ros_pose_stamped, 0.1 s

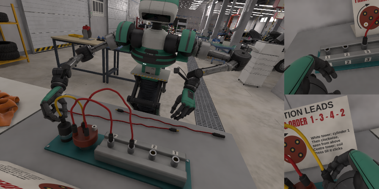R 644 -224 138, 24 70 -67, 94 -33 0, 11, tips 21 35 123, 24 64 126, 7 59 124, -10 43 56, -22 42 51. L 428 216 144, 14 -39 -91, -95 -31 -1, 25, tips 16 -27 124, 24 -67 126, 6 -67 125, -10 -40 66, -21 -39 59. Base. Camera 989 176 523, -86 -19 -48, -28 95 11
right_pose: {position: {x: 0.6438, y: -0.2243, z: 0.1377}, orientation: {x: -0.746, y: -0.527, z: -0.331, w: 0.236}}
right_gripper: {position: 0.0112}
right_thumb: {thumb_x: 0.0205, thumb_y: 0.0353, thumb_z: 0.1231}
right_index: {index_x: 0.0240, index_y: 0.0639, index_z: 0.1258}
right_middle: {middle_x: 0.0066, middle_y: 0.0591, middle_z: 0.1243}
right_ring: {ring_x: -0.0099, ring_y: 0.0428, ring_z: 0.0558}
right_little: {little_x: -0.0218, little_y: 0.0418, little_z: 0.0507}
left_pose: {position: {x: 0.4275, y: 0.2165, z: 0.1442}, orientation: {x: 0.790, y: -0.574, z: 0.174, w: 0.122}}
left_gripper: {position: 0.0250}
left_thumb: {thumb_x: 0.0156, thumb_y: -0.0270, thumb_z: 0.1240}
left_index: {index_x: 0.0240, index_y: -0.0672, index_z: 0.1258}
left_middle: {middle_x: 0.0062, middle_y: -0.0668, middle_z: 0.1254}
left_ring: {ring_x: -0.0098, ring_y: -0.0403, ring_z: 0.0661}
left_little: {little_x: -0.0210, little_y: -0.0394, little_z: 0.0593}
base: {forward: 0.0000, left: 0.0000, turn_left: 0.000}

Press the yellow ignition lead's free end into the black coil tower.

right_pose: {position: {x: 0.6448, y: -0.2203, z: 0.1353}, orientation: {x: -0.747, y: -0.527, z: -0.330, w: 0.235}}
right_gripper: {position: 0.0000}
right_thumb: {thumb_x: 0.0221, thumb_y: 0.0613, thumb_z: 0.1111}
right_index: {index_x: 0.0214, index_y: 0.0470, index_z: 0.1198}
right_middle: {middle_x: 0.0057, middle_y: 0.0476, middle_z: 0.1186}
right_ring: {ring_x: -0.0100, ring_y: 0.0430, ring_z: 0.0557}
right_little: {little_x: -0.0214, little_y: 0.0418, little_z: 0.0506}
left_pose: {position: {x: 0.4275, y: 0.2166, z: 0.1441}, orientation: {x: 0.790, y: -0.574, z: 0.174, w: 0.122}}
left_gripper: {position: 0.0249}
left_thumb: {thumb_x: 0.0158, thumb_y: -0.0270, thumb_z: 0.1240}
left_ring: {ring_x: -0.0099, ring_y: -0.0405, ring_z: 0.0656}
left_little: {little_x: -0.0207, little_y: -0.0394, little_z: 0.0593}
